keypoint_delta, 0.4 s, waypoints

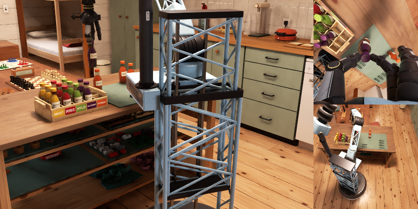R -381 327 2083, 0 100 8, 7 -8 99, 22, tips 0 -25 175, 30 97 176, 0 21 177, -30 94 176. Base. Camera 1464, 0 33 95, 100 0 0

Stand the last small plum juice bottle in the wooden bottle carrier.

R440537365500498513498501483t500514495i500500500m500479492r500500500 B500500500
